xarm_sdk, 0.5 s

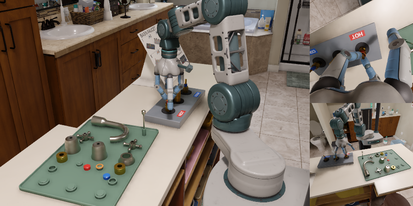R 411 -354 99, 0 0 -100, 93 36 0, 3, tips 0 -11 158, 98 0 155, 0 12 158, -98 0 156. Base. Camera 83 696 589, 31 -85 -43, -94 -34 -1
arm.set_servo_cartesian([411.0, -354.4, 99.2, -179.9, -0.1, 111.1])
arm.set_gripper_position(16)
arm.move_thumb(0.0, -10.5, 157.8)
arm.move_index(98.0, 0.0, 155.3)
arm.move_middle(0.0, 11.5, 158.2)
arm.move_ring(-98.0, 0.0, 155.9)
base.move(0.0, 0.0, 0.0)

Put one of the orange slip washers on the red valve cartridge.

arm.set_servo_cartesian([411.0, -354.5, 93.7, -179.9, 0.0, 111.1])
arm.set_gripper_position(0)
arm.move_thumb(0.0, -4.4, 154.7)
arm.move_index(98.1, 0.0, 155.2)
arm.move_middle(0.0, 1.3, 152.9)
arm.move_ring(-97.9, 0.0, 155.9)
